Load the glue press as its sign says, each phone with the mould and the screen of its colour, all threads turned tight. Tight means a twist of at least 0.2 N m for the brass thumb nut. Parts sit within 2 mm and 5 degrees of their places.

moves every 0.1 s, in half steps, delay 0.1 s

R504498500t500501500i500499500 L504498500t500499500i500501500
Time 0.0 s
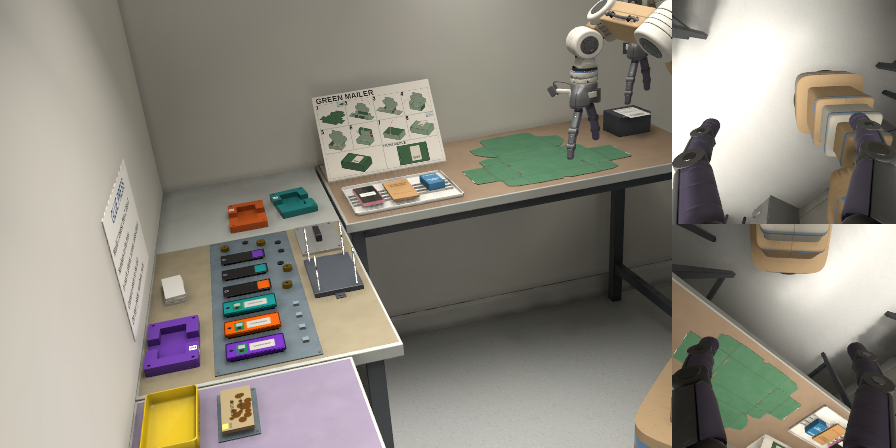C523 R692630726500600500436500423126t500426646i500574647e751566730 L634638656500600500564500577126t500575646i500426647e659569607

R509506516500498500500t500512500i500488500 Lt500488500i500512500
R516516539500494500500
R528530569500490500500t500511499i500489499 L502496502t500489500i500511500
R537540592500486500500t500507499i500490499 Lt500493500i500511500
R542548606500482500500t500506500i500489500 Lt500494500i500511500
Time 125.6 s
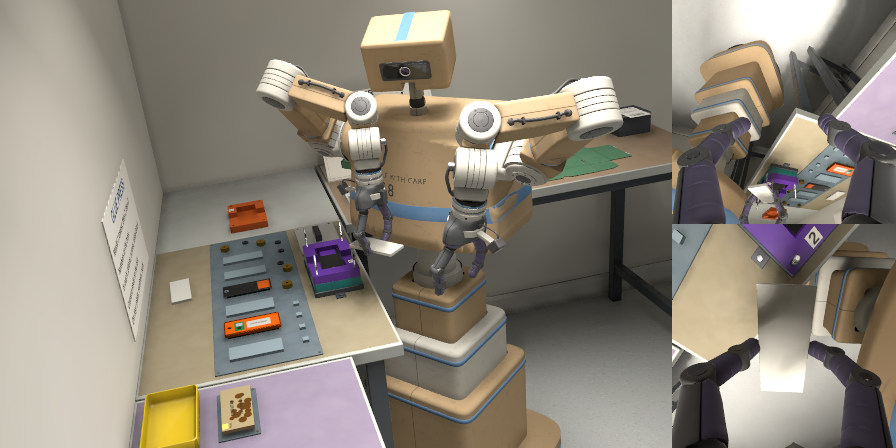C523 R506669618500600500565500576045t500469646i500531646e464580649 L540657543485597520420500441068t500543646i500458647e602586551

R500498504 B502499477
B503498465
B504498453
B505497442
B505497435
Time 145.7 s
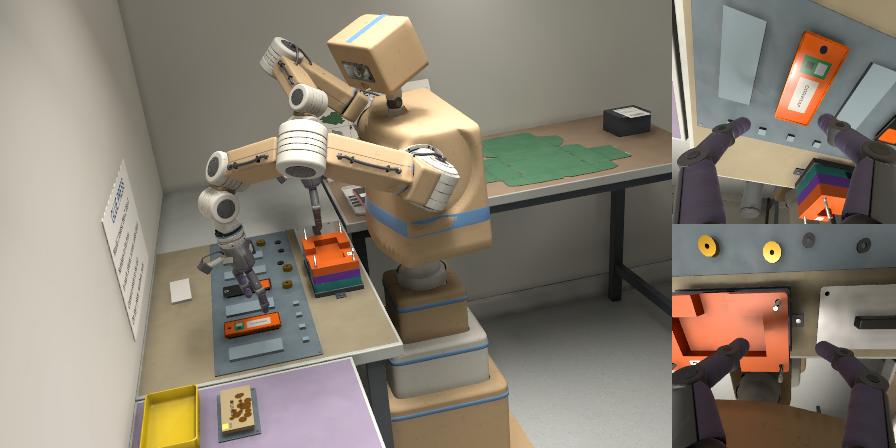C523 R468669676503600494498506600068t500457646i500541647e461577735 L435685592514599506461500592068t500543646i500458647e474596570

R421462588501570486500 L483538521498532506500e477532527
R417470593501574486500 L493524510500518504500e487520517
R415472593499576486500 L498512504
R419474592497574486500
R423478588497568488500
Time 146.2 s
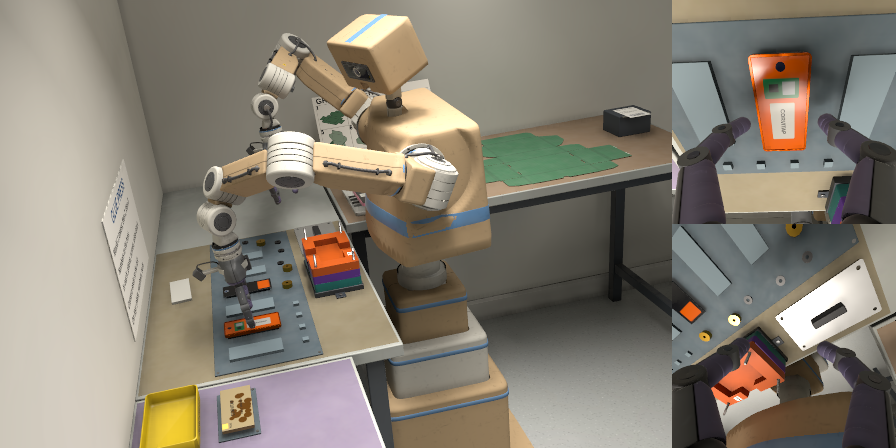C523 R446659699511599488559504581068t500457646i500542646e465582760 L432693596512599502482500598068t500543646i500458647e471601574

R430480580497564490500
R441486567498554494500e515502523
R453492555498544496500e513496513
R470502534498528498500e502502506
R483508519500516500500
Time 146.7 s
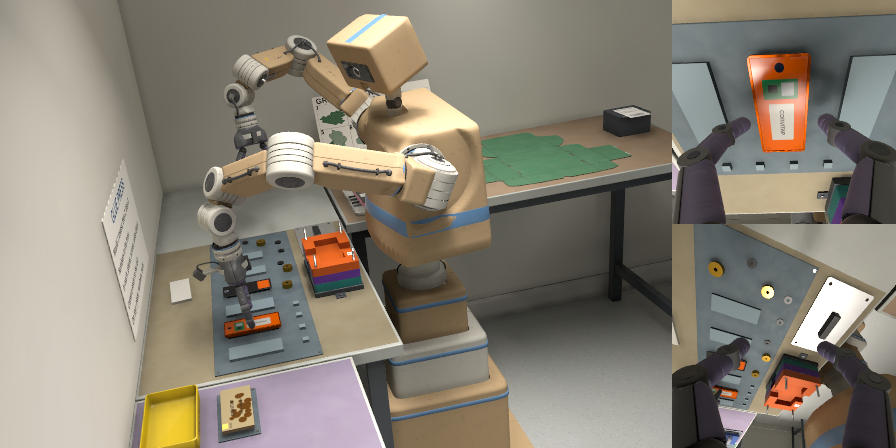C523 R431656717511597477590500543068t500457646i500542646e468584767 L432692597512599502482500598068t500543646i500458647e471601573

R494508508
hold
hold
R502496498500500500500
R502496498
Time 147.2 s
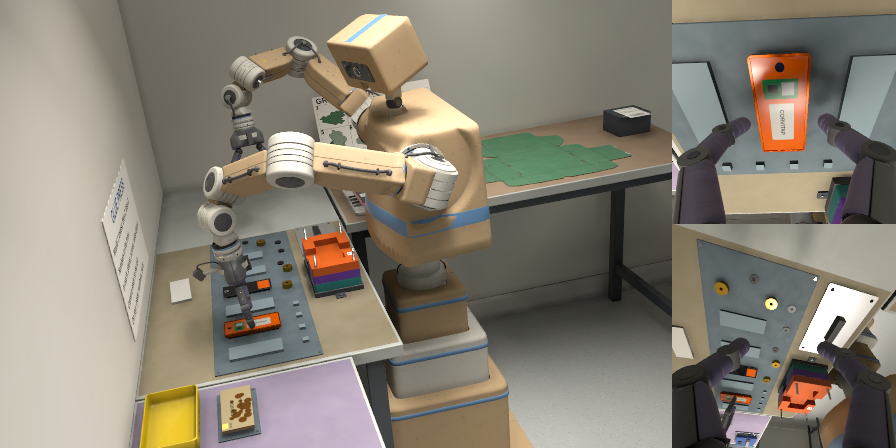C523 R429657719510597477592500539068t500457646i500542646e468585768 L432692596512599502482500598068t500543646i500458647e471601573

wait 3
R504496496 L504498498
R504496494
hold
L504498498
hold
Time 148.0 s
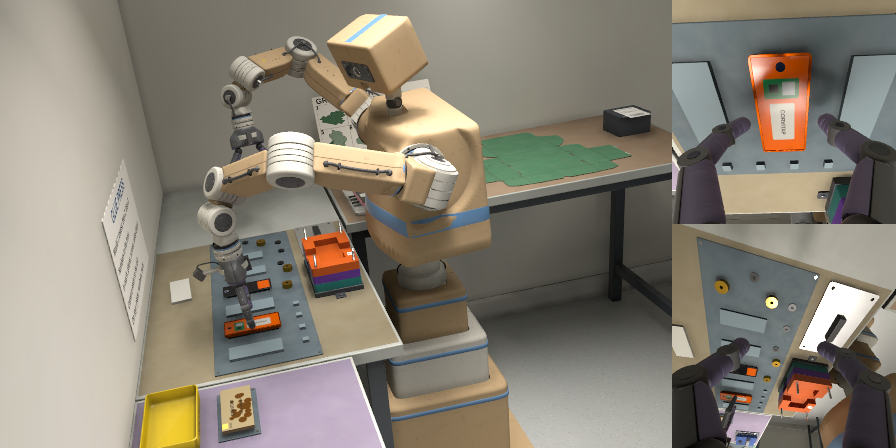C523 R429657718510597477592500539068t500457646i500542646e468585767 L432693596512599502482500598068t500543646i500458647e471601573

hold
L504512498
L504526496e490528499
L504526496498502500500e490530499
L502516498
L502506500500500502500
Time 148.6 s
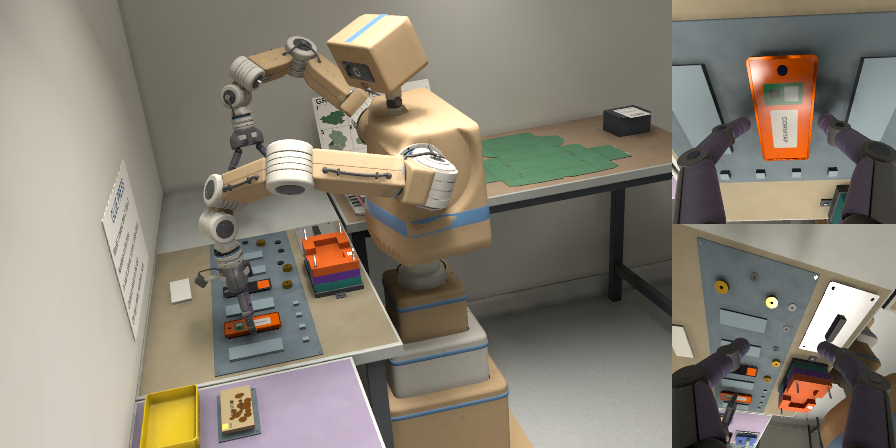C523 R429657718510597477592500539068t500457646i500542646e468585768 L432697596512599502482500598068t500543646i500458647e470605572

hold
hold
L504498500t500495500i500505500
hold
L504500500t500495500i500505500
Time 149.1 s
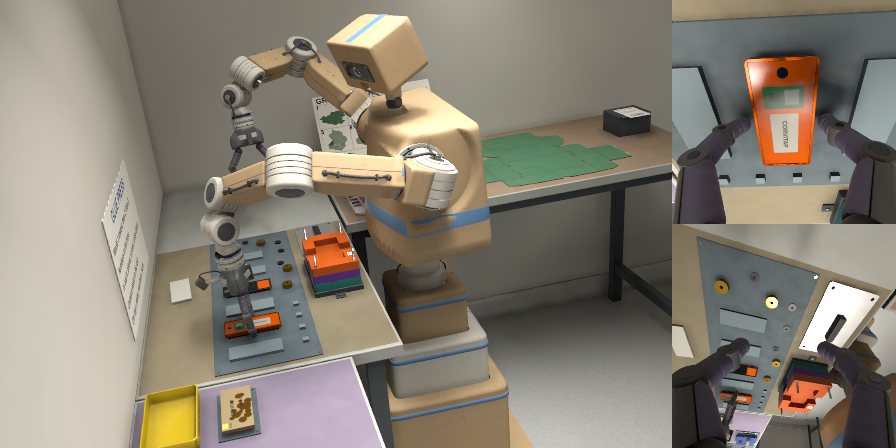C523 R429657718510597477592500539068t500457646i500542646e468585768 L432698596511599502482500598064t500540646i500460647e470605572

Lt500495500i500505500
L504498500t500495500i500505500
Lt500499500i500501500
Lt500497499i500505499
Lt500494499i500511498
Lt500491498i500515497
L502490500
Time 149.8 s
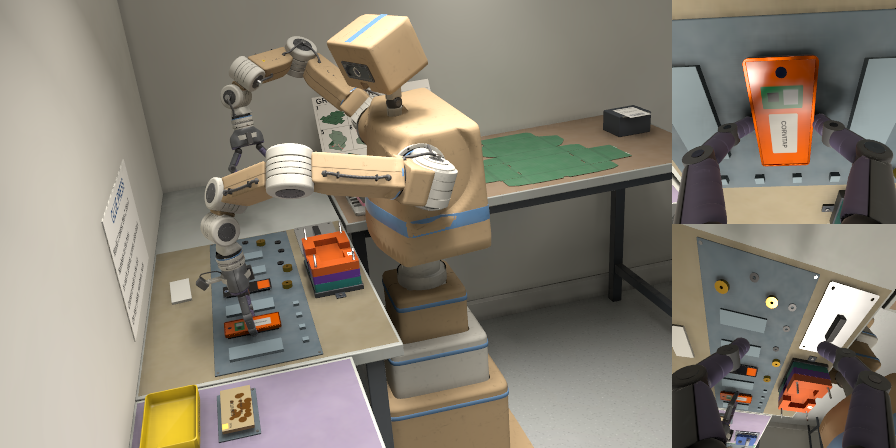C523 R429657718510597477592500539068t500457646i500542646e468585768 L432698596511599502482500598054t500536646i500465646e470605572

L504480502500498500500t500490498
L509464512500490500500
L516448529500478500500
L529440561500454500500i500514498
L543440588500432500500e507476512
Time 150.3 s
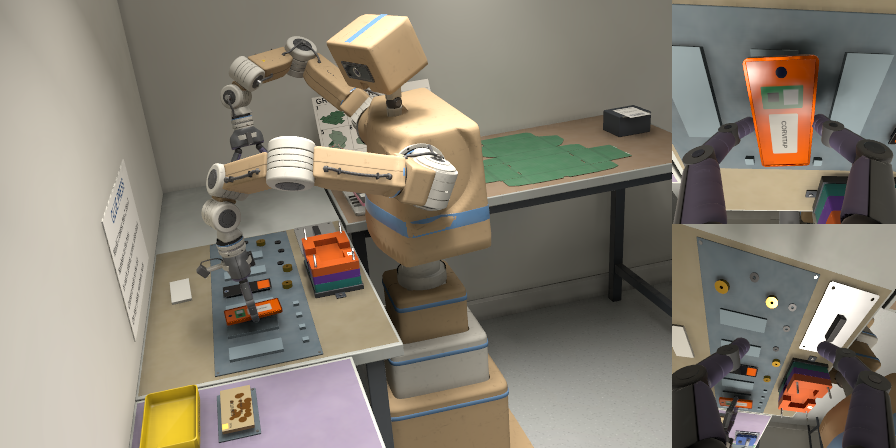C523 R429657718510597477592500539068t500457646i500542646e468585768 L434690601511599503471500596054t500535646i500465646e471602572

L554444603500420500500e507474516
L564448607502416498500e507470522
L576450606502414498500e507474522
L583452598502418498500e503482524
L591454587502422498500e508474530
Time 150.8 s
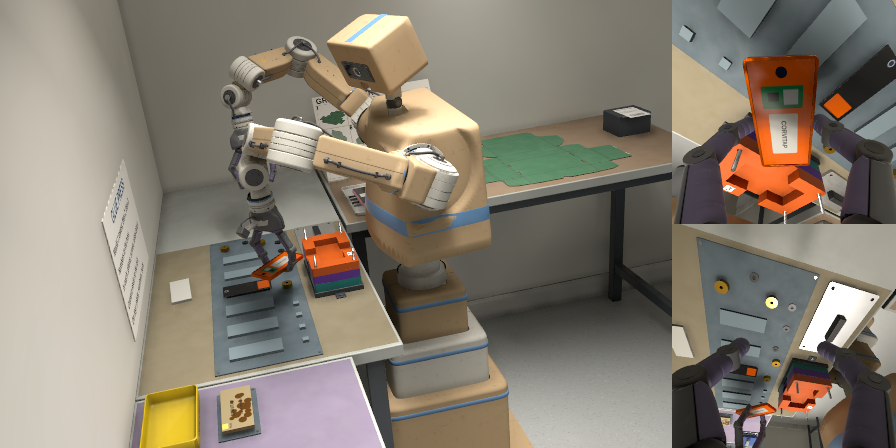C523 R429657718510597477592500539068t500457646i500542646e468585767 L450677628505599509415500552054t500535646i500465647e474594575

L597458583502424498500e510468540
L600472579500428498500e505478550
L596490573500434498500e497492556
L569520550502452498500
L542546530502472498500
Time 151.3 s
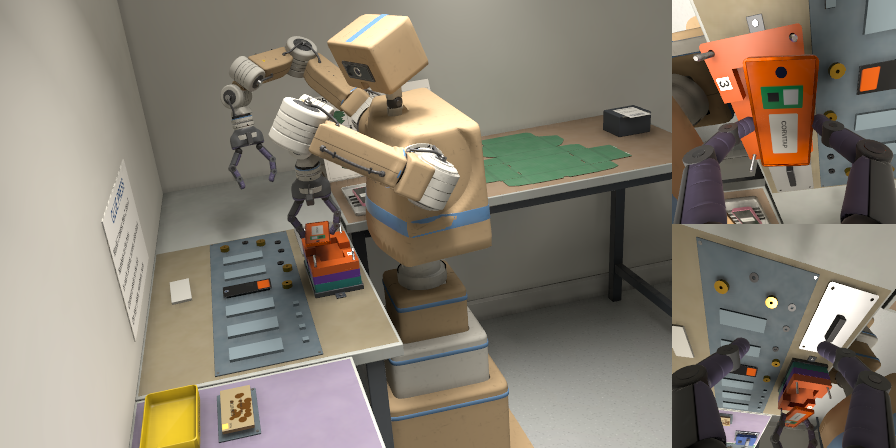C523 R429657719510597477592500539068t500457646i500542646e468585767 L474672649498599511401499488054t500535646i500465647e475589589

L519548511502488498500
L510536503
L506518500
L504504498500500500500
L502498498
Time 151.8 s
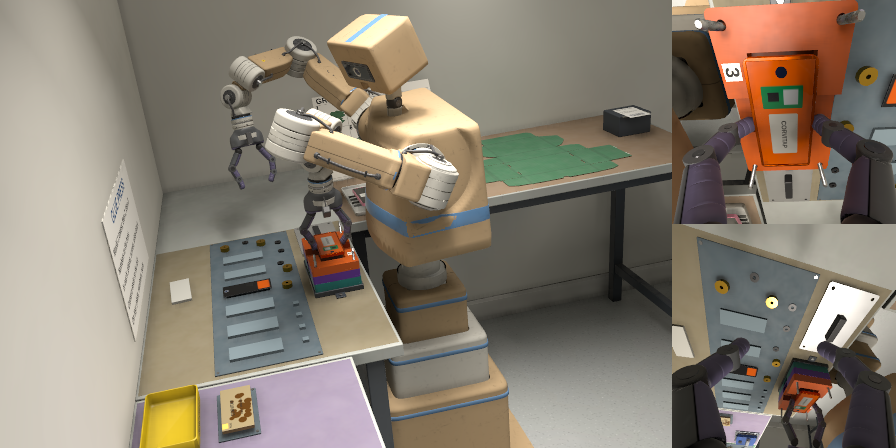C523 R429657718510597477592500539068t500457646i500542646e468585767 L477680651498599511402500482054t500535646i500465647e472594592

hold
hold
L502502498
L500506496
L500506496
hold
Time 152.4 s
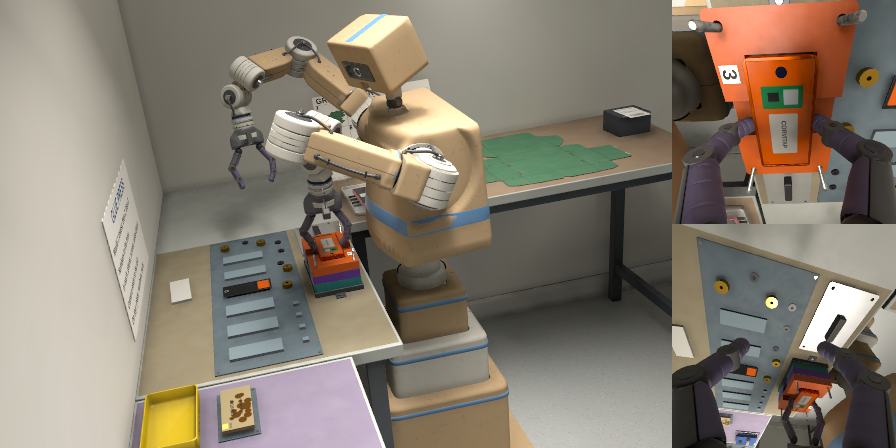C523 R429657718510597477592500539068t500457646i500542646e468585767 L476681651498599511402500483054t500535646i500465647e471595592

hold
hold
hold
L504496498
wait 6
L502504500
L502510500
L504514498
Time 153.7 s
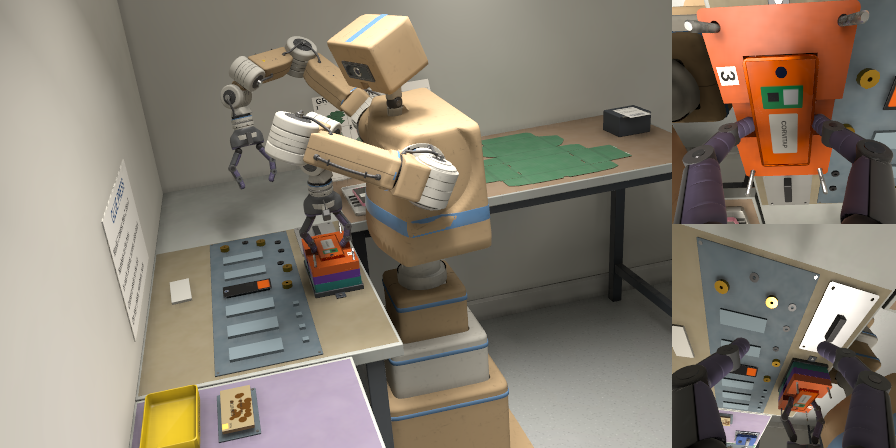C523 R429657718510597477592500539068t500457646i500542646e468585767 L476682651498599511402500483054t500535646i500465647e471595592

L502514498
L502508498
hold
hold
hold
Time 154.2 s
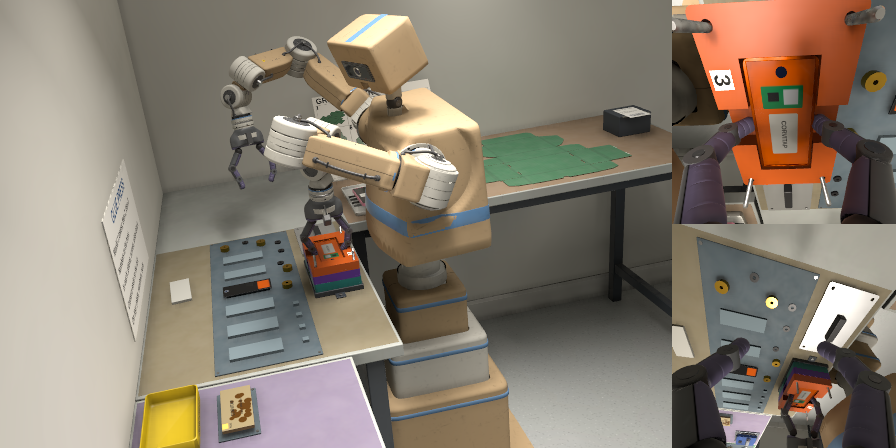C523 R429657718510597477592500539068t500457646i500542646e468585767 L476685651498599511402500483054t500535646i500465647e470597593

hold
Lt500495499i500507499
Lt500501500i500501500
Lt500502500i500498500
L502494498t500504500i500496500
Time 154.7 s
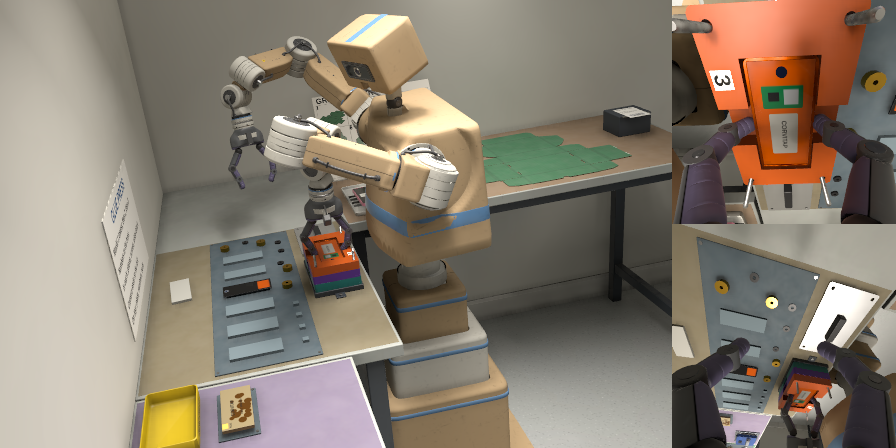C523 R429657718510597477592500539068t500457646i500542646e468585767 L476685651498599511402500483056t500537646i500464647e470597593

Lt500506500i500493500
Lt500505500i500495500
hold
hold
R504500498504520502500i500499500 L504474498
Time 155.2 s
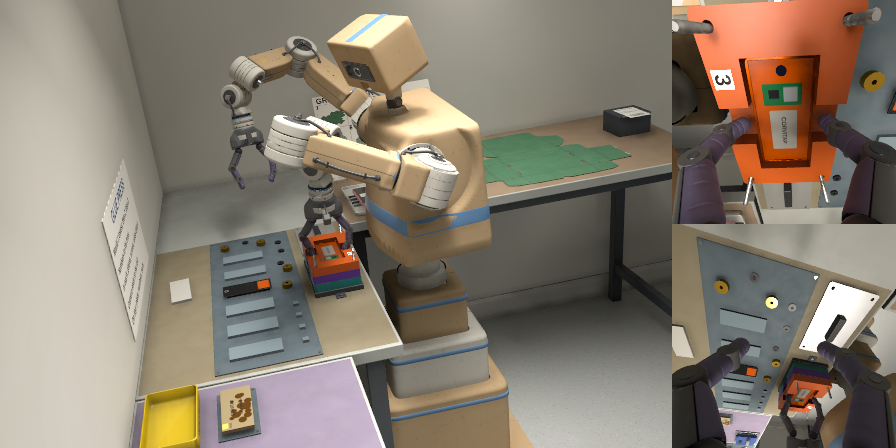C523 R429657718510597477592500539068t500457646i500542646e468585767 L476684651498599511402500482067t500543646i500458647e470597593

R502502498508542504500t500505500i500492500 L502448492
R502506498512564503500t500503500i500497500 L495424474502502502500
R500510498516580501500t500508499i500490499 L487418451502504502500
R498512496518590497500t500501500i500502500 L478432419504508500500
R496512494518594495500t500499500e488480463 L470454395506510500500e536488382
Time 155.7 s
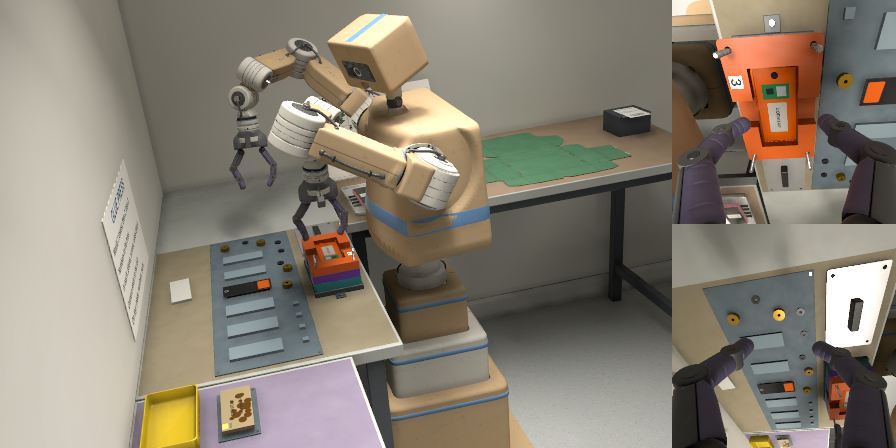C523 R428660719498599487598500481054t500463646i500535646e467586767 L473667641498599513401500485068t500543646i500458647e476588578

R496512496518594493500e488476455 L468474384506510500500e548494381
R498510498516596491500i500502500e483480449 L468480382504512500500e558494391
R496512500513598487500e479490447 L466480382504512502500e561504403
R496512500511596485500e473500451 L466480384504510502500e564504416
R494514500509596483500e476504455 L466482382504510500500e562502431
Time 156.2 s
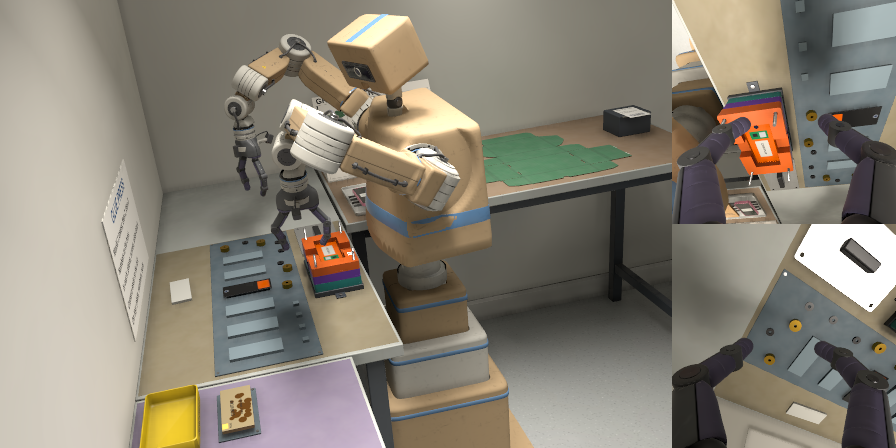C523 R427664719504600501548499412062t500461646i500539646e463582755 L464662610499598519400500495068t500543646i500458647e492588549

R494512500505594482500e476510467 L468482386504512500500e557496451
R494512502503594482500 L468482388504512502500e548494465
R496512502499586484500 L469484398502510502500e537488482
R498510504497574486500e488520505 L473486413502508502500e524486497
R498508504497560488500e494514508 L480488431500506500500e510488503
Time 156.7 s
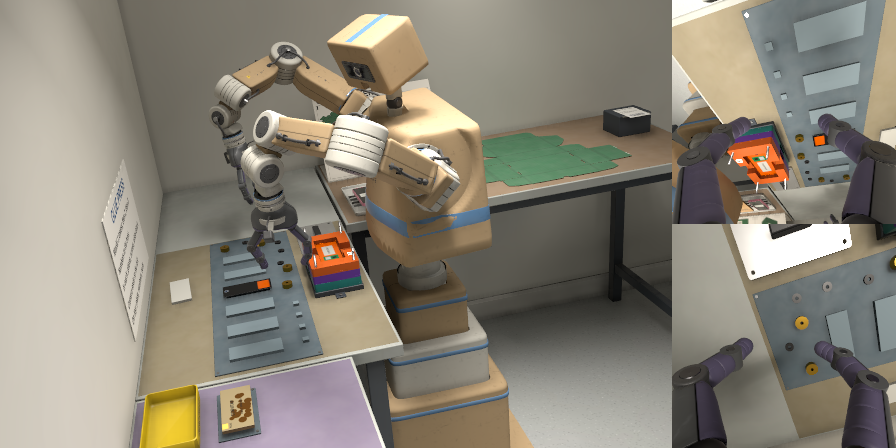C523 R425667718517598495477500403062t500461646i500539646e458586752 L456659584501597524400500504068t500543646i500458647e503587540

R500504502498542492500e494512508 L487490453500504500500
R500502502498528496500 L490492468
R500500502498514498500 L495496484498502502500
hold
hold
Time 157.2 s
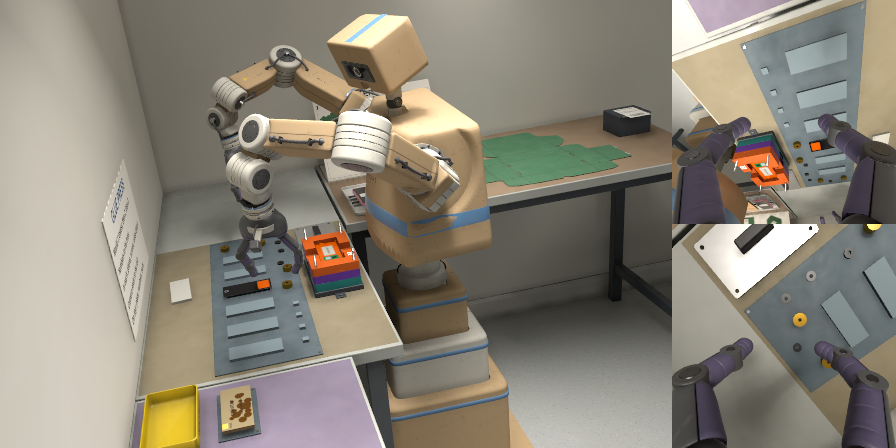C523 R424669719521597488450500413062t500461646i500539646e458588755 L453657575501597525400500507068t500543646i500458647e505586540

R504498500
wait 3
R502498502 L502496502
R502498504 L502496504
hold
L502498502
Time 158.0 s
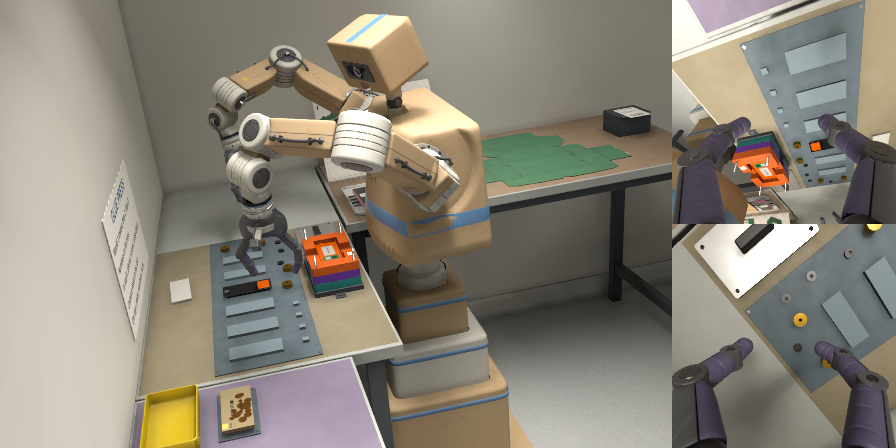C523 R425669719521597488450500413062t500461646i500539646e458588755 L453657575501597525400500507068t500543646i500458647e505585540

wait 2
B500500503
L502498502 B499500511
B497500523
R504498500 B495499536
B494499547
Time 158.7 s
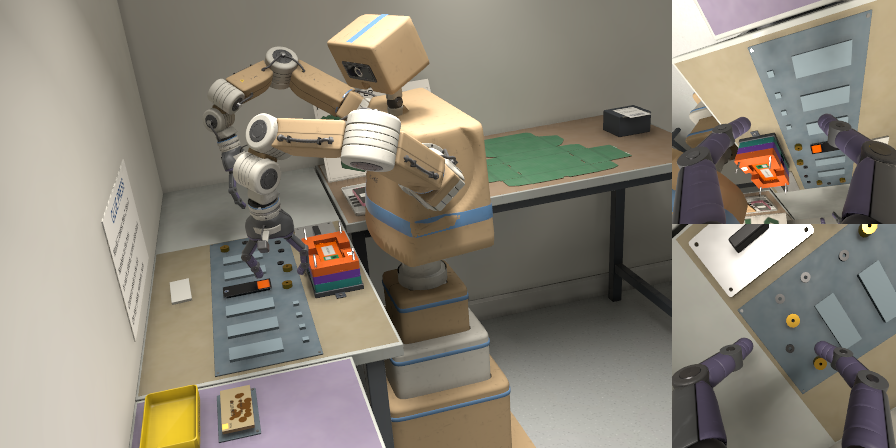C523 R423669714521597489454500411062t500461646i500539646e455588753 L457657572500597525400500503068t500543646i500458647e509586539

B493499557
B492499566
B492498571
B491498577
B490498579
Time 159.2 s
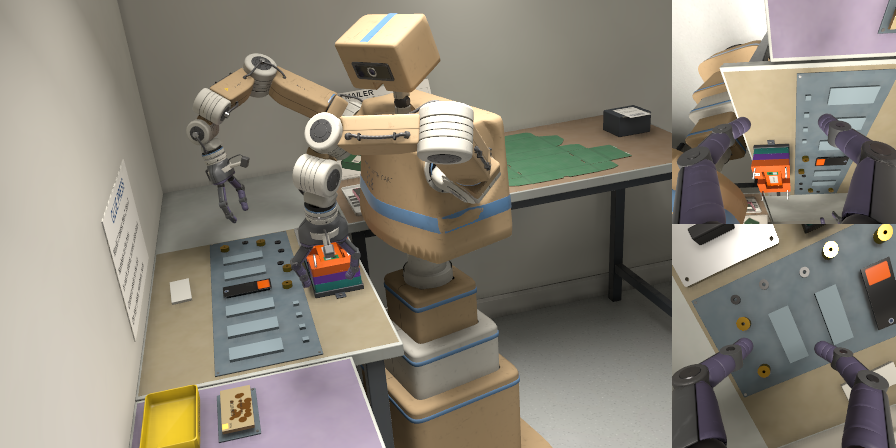C523 R417669689523597494476500403062t500461646i500539646e441589735 L484657558494597524402499480068t500543646i500458647e540586538

B490498579
B491498578
B491499572
B492499566
B493499558
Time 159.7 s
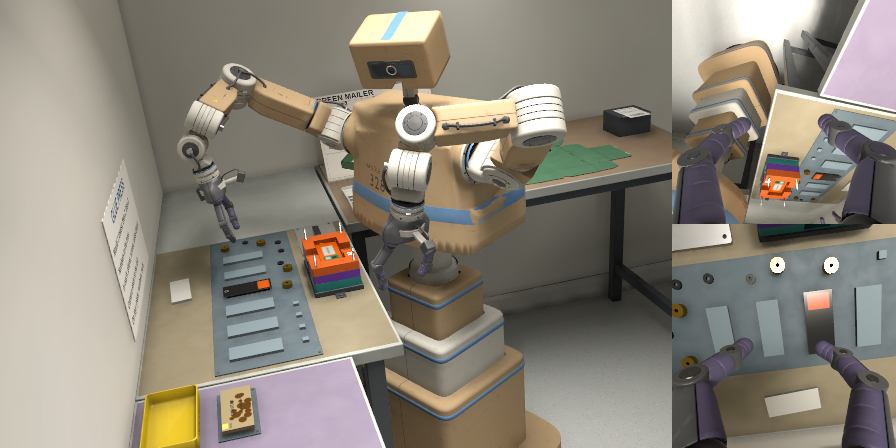C523 R419669657524597501504500400062t500461646i500539646e429589708 L519657551488597522412499453068t500543646i500458647e579586547

B494499549
B495499539
B497499527
B498500514
hold
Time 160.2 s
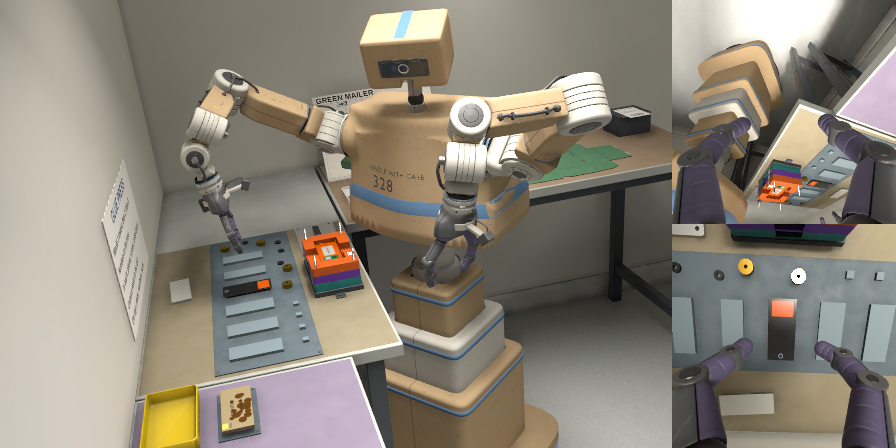C523 R424669641523597504519500402062t500461646i500539646e425589690 L538657551485597520420499441068t500543646i500458647e601586558

hold
R502502502 B500500500
R500522504
R500546506
R498568508
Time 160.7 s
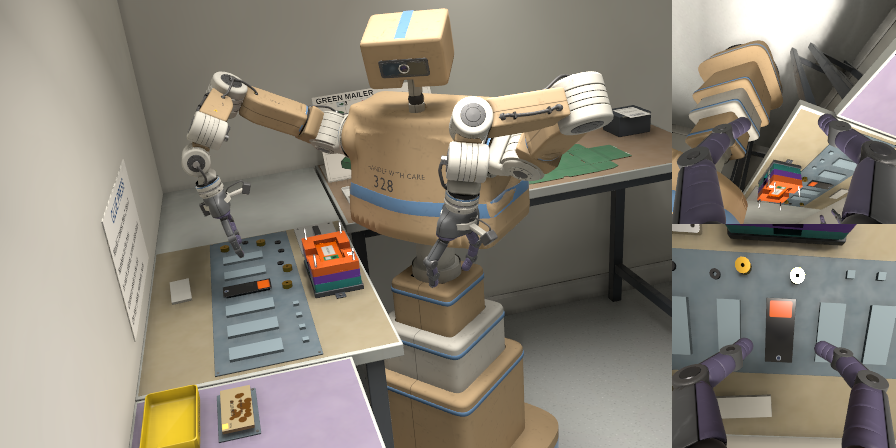C523 R424674642524597505519500402062t500461646i500539646e423591691 L539657551485597520420500441068t500543646i500458647e601586558

R498580508
R498576508
R500562506
R500546504e488538493
R502528504
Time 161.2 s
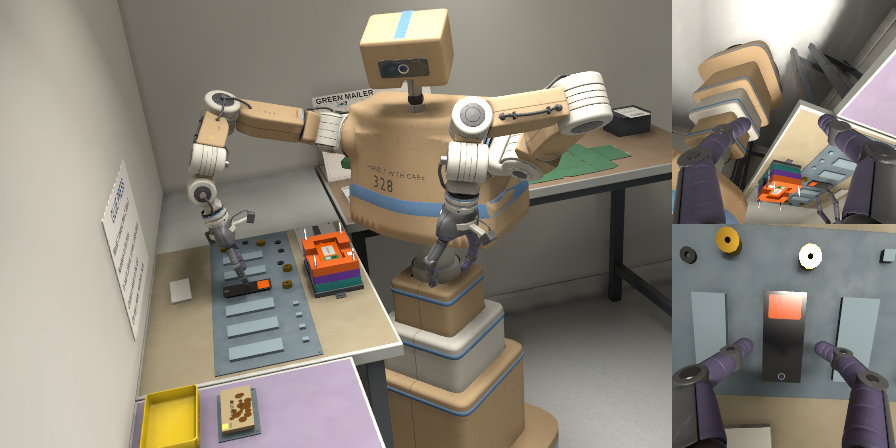C523 R423691643524597505519500402062t500461646i500539646e419601690 L538657551485597519420500441068t500543646i500458647e601586558

R502512504
hold
hold
hold
R500512500500502500500
R500524500
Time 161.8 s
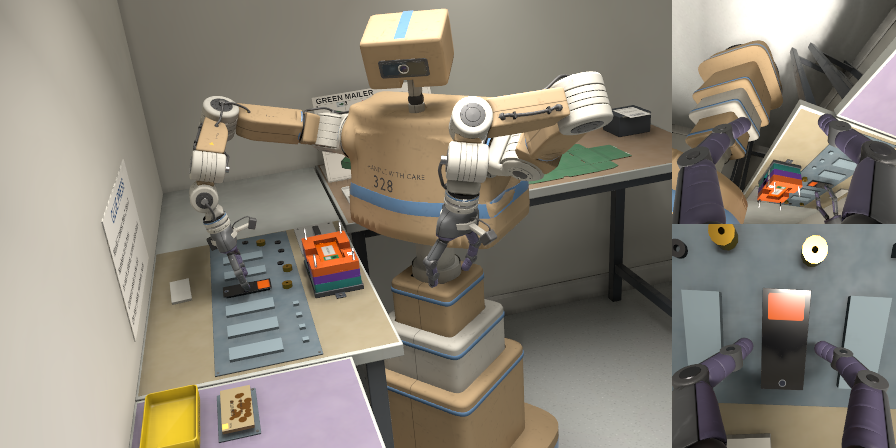C523 R423694643523597504519500402062t500461646i500539646e418605690 L538657551485597520420500441068t500543646i500458647e601586558

R502524500
R502514502
R502506502
hold
hold
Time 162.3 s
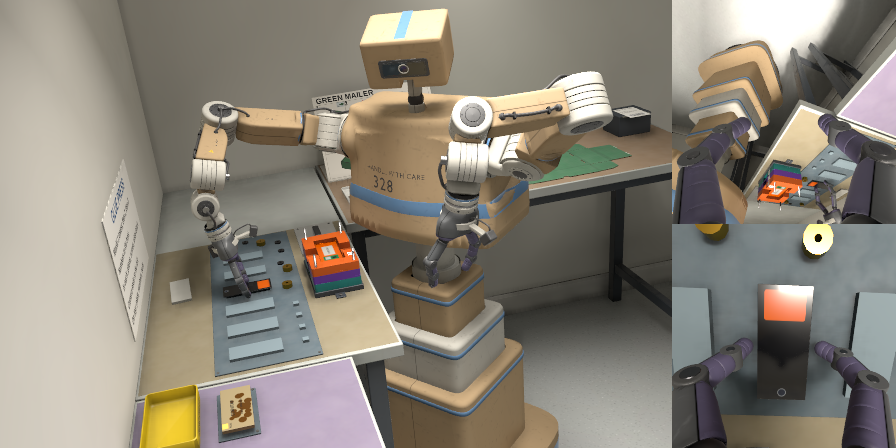C523 R423699643524597504518500402061t500461646i500539646e417607689 L538657551485597519420499441068t500543646i500458647e601586558

R500500502t500505500i500495500
hold
Rt500505500
R502502504t500505500i500495500
Rt500505500
Ri500495500
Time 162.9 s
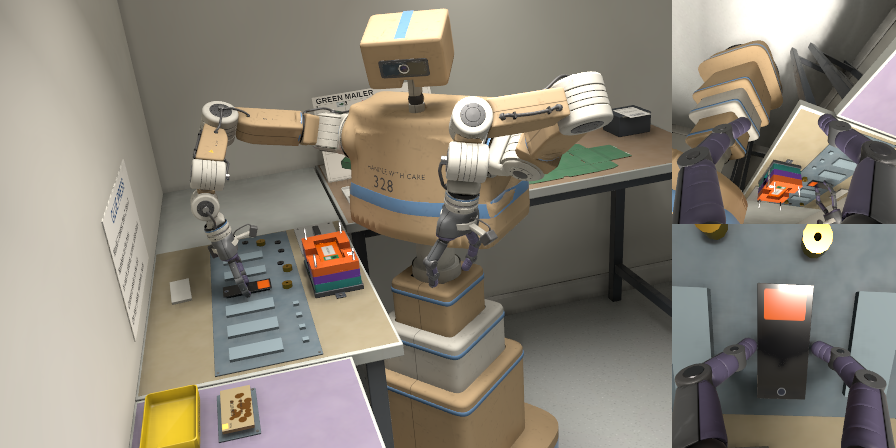C523 R423699643523597504518500402052t500466646i500534646e417607689 L538657551485597520420500441068t500543646i500458647e601586558

Rt500505500
Rt500501500i500499500
Rt500504499i500494499
Rt500505499i500493499
R502500504
R502494504
R504484504
R514466503500490500500
R530448506500474500500
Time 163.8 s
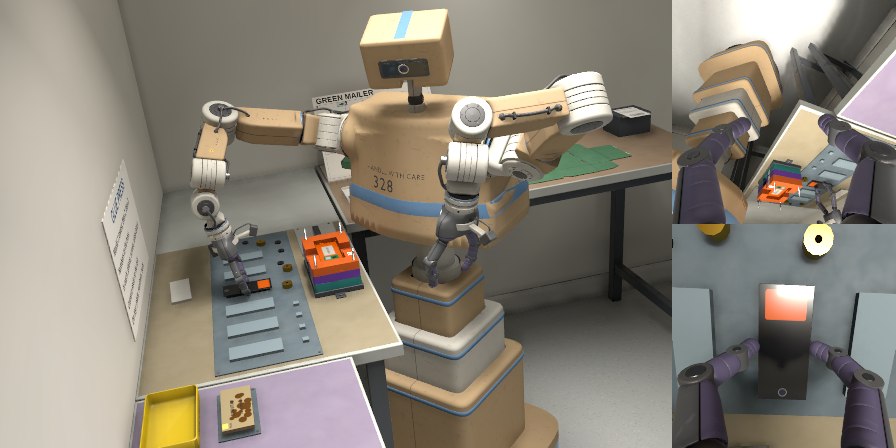C523 R423698643524597504518500402049t500467646i500533646e417607690 L538657551485597520420500441068t500543646i500458647e601586558

R563440509500448500500
R593438513500426500500
R609442516500412500500e538442466
R615446518500404500500e548440457
R619446520502402500500e555442451
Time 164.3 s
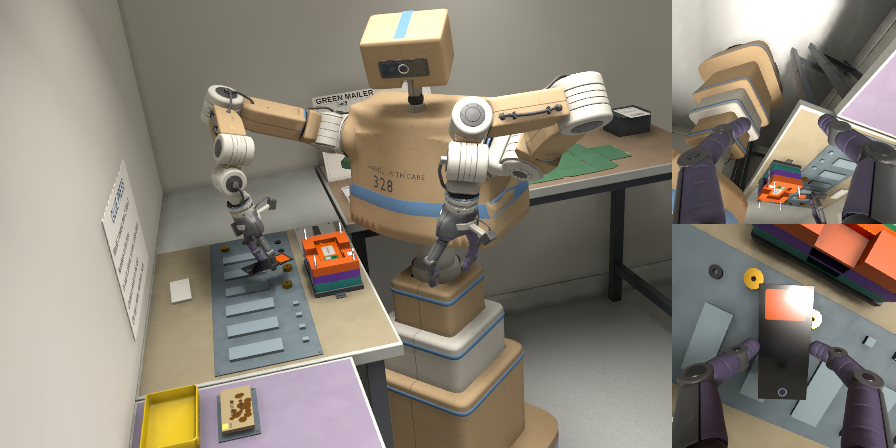C523 R443682646516597516570500429049t500467646i500533646e425591684 L538657551485597520420500441068t500543646i500458647e601586558

R617448520502404498500e561446451
R613456520502406498500e565450450
R603472521502414498500e565462450
R581504516502432498500
R555532511502456498500
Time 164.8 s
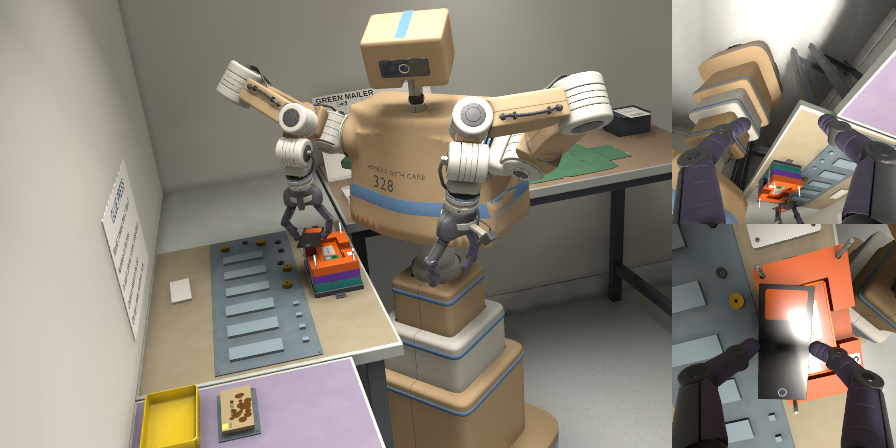C523 R471672650498597523600501503049t500467646i500533646e441580672 L539657551485597520420500441068t500543646i500458647e601585558

R530542506502476496500
R510532505500492498500
R502518504
hold
hold
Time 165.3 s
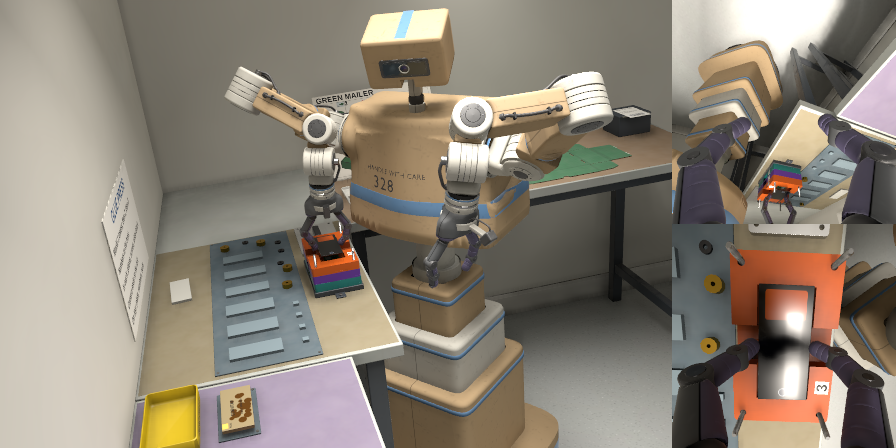C523 R476680651495597524598500518049t500467646i500533646e443584666 L538657551485597520420500441068t500543646i500458647e601586558

hold
hold
hold
hold
R498498502
hold
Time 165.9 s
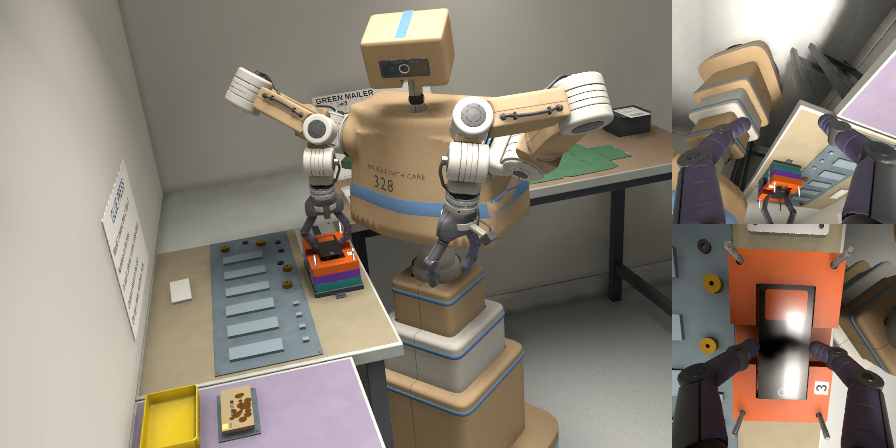C523 R476681651495597523598500518049t500467646i500533646e443584666 L539657551485597520420500441068t500543646i500458647e601586558

hold
R500498504
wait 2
R500506500500500496500i500495500
R500512498502500494500t500503500
R500512500
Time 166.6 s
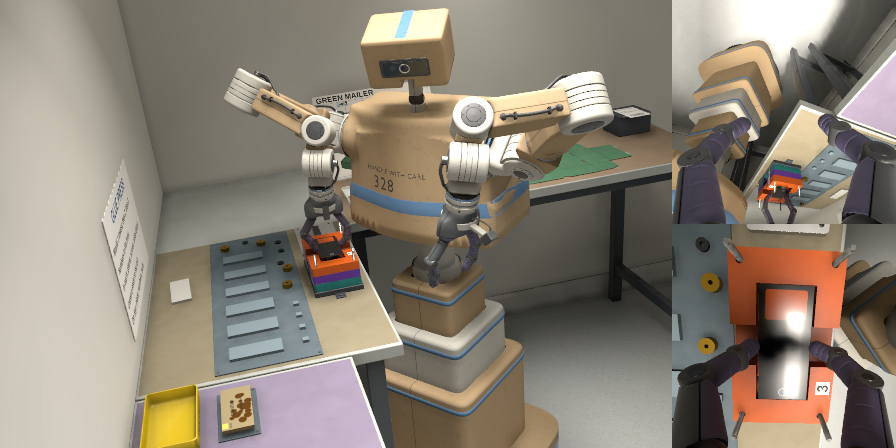C523 R476682651497597524598498518049t500467646i500533646e442585666 L539657551485597520420499441068t500543646i500458647e601586558

R500508502i500495499
R500504504i500496499
hold
hold
hold
hold
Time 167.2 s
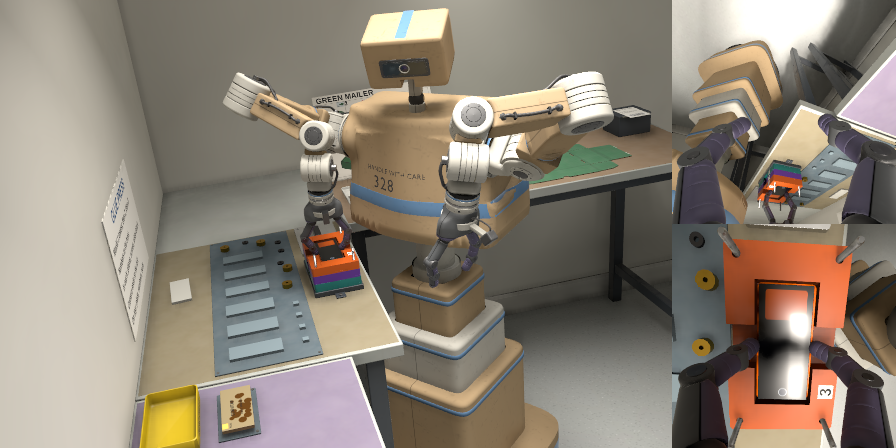C523 R476683651498597524598498518049t500467646i500533646e441587665 L539657551485597520420499441068t500543646i500458647e601586558

R500498502
R500500502
hold
R500498502
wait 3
Rt500501500i500498500
Rt500499500i500499500
R500496502t500498500i500502500
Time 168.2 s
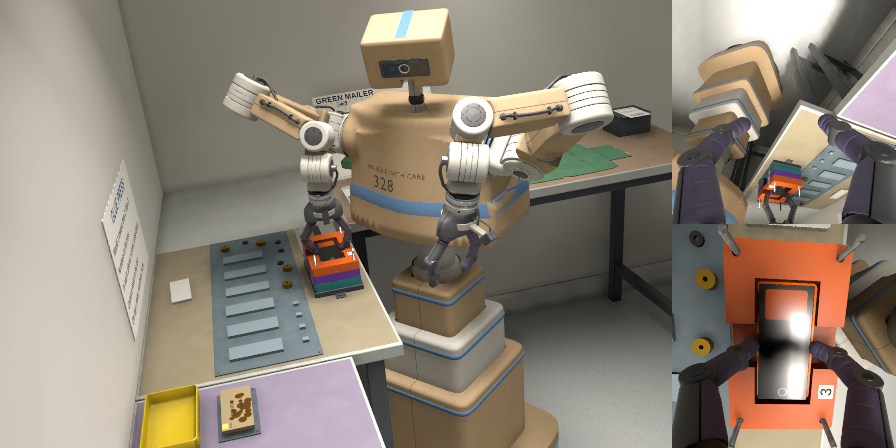C523 R476684650498597524598498518050t500466646i500533646e441587665 L539657551485597520420500441068t500543646i500458647e601586558

Rt500496500i500504500
R500496504t500494500i500506500
Rt500495500i500504500
hold
Ri500501500
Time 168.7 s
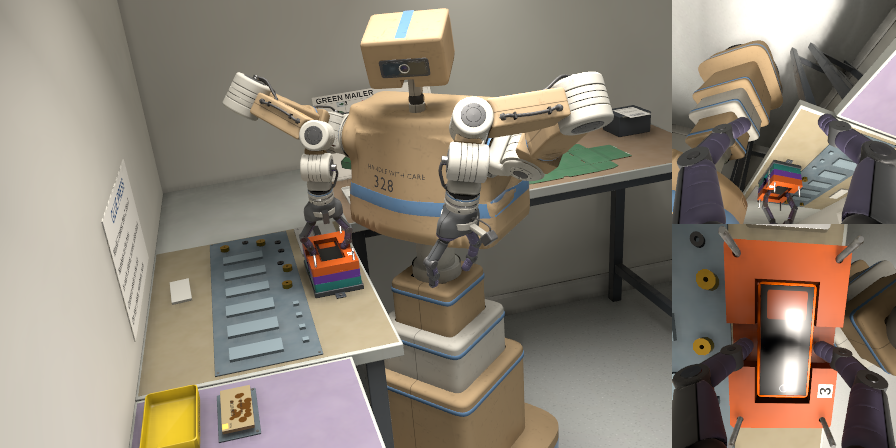C523 R476683650498597524598498518061t500460646i500538646e441587665 L539657551485597520420500441068t500543646i500458647e601586558

R500494502
R500478502
R500458504
R500448504
R500448504
R500458502e507474522
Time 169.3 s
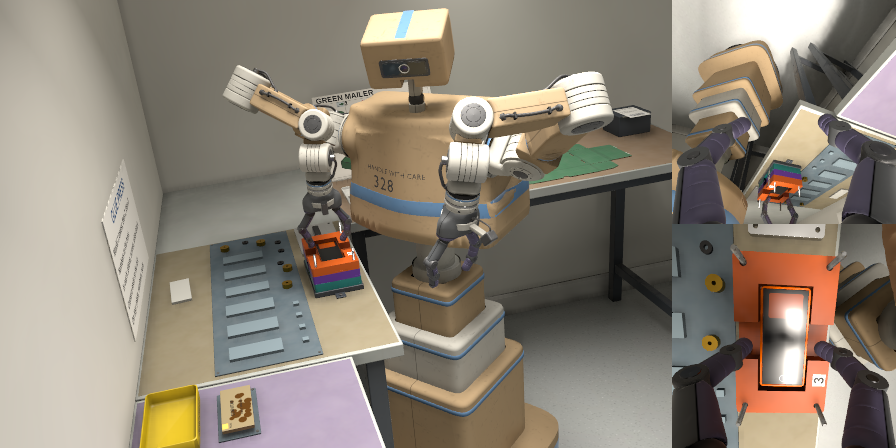C523 R476675651498597524598498518062t500460646i500539646e442581670 L539657551485597520420500441068t500543646i500458647e601586558

R500472502e507482516
R500484502e504490508
hold
hold
hold
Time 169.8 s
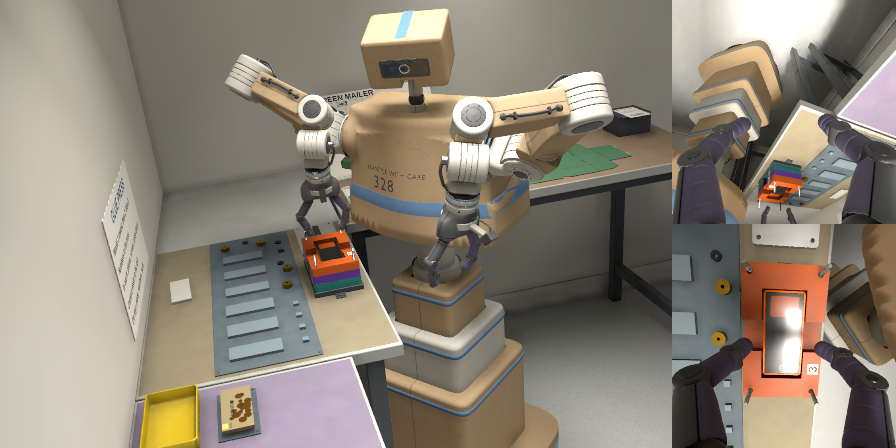C523 R476670650498597524598497518062t500460646i500539646e443578672 L539657551485597520420500441068t500543646i500458647e601586558

Rt500499501i500502501
Rt500490502i500511502
Rt500479502i500523502
Rt500474500i500528500
Rt500478499i500525498
Rt500487498
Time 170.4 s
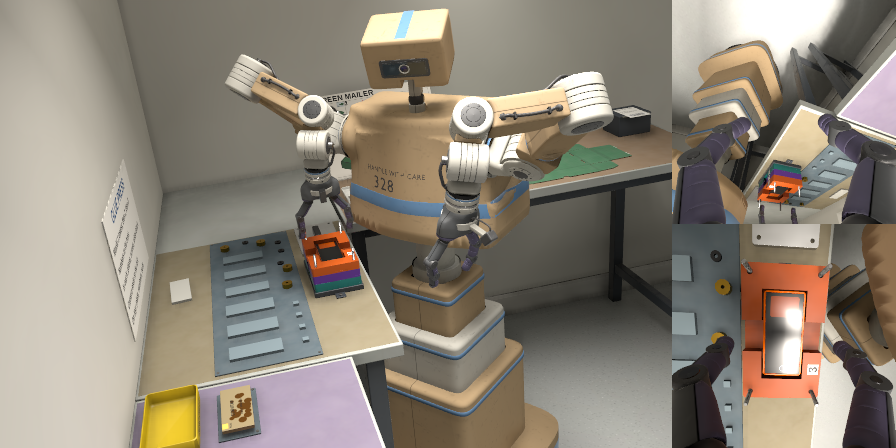C523 R476670650498597524598497518110t500436648i500563649e443578672 L539657551485597520420500441068t500543646i500458647e601586558

Rt500491498
hold
Rt500498499
R484498503498500500500t500513500i500489500
R458498504496498500500i500488500
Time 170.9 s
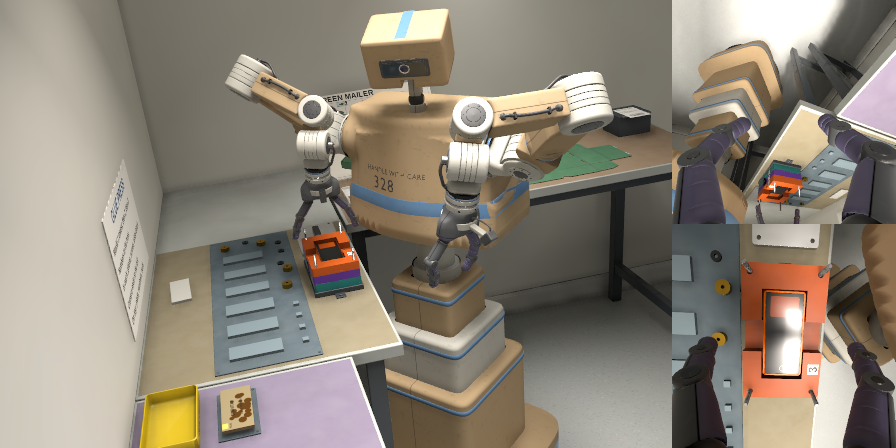C523 R475670650498597524598498518126t500428647i500571647e443579673 L539657550485597520420499441068t500543646i500458647e601586558

R428506504494496498500t500511499i500489499
R400520505492496498500t500507499i500490499
R378530506492496500500t500506500i500489500
R372534507490496501500t500506500i500488500e451528551
R372534505490496501500t500506500i500488500
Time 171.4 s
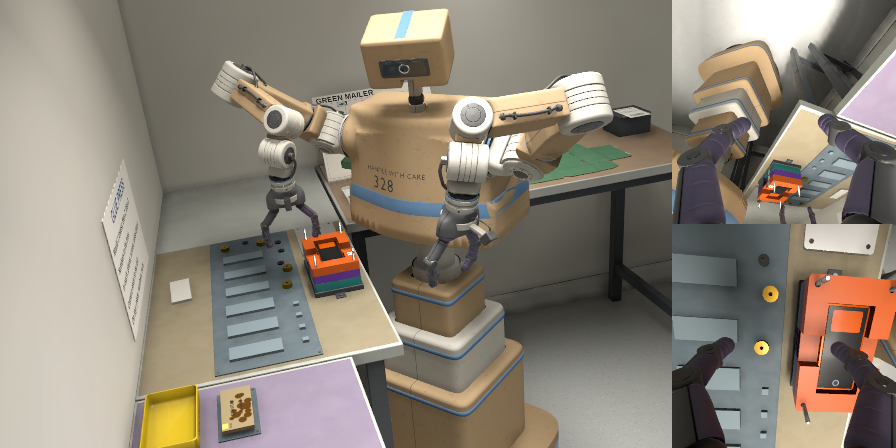C523 R449676651499598518598497521092t500443646i500552647e430584685 L538657551485597520420499441068t500543646i500458647e601586558

R366536505490494501500t500507500i500488495
R364536505490494503500t500507500i500488490
R366536505488494503500t500508500i500494493
R368534505488496503500t500508497i500496493
R366536505490496503500t500508494i500497495e475548511
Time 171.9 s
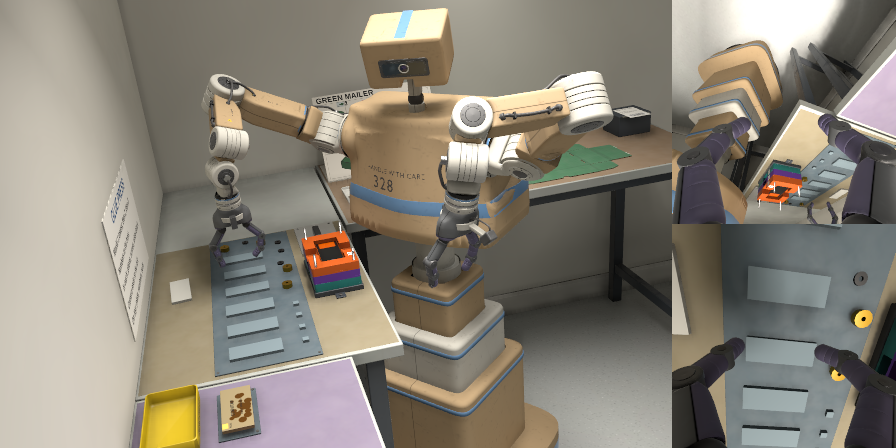C523 R418685652500600510597497526067t500453646i500537639e422592694 L538657551485597520420499441068t500543646i500458647e601586558

R370534505490496503500t500508491e476556499
R378534504490496501500e481554487
R392530504490496503500t500504494e487548477
R410528501492496502500e490550470
R438524501494496502500t500502500i500499500e494544470
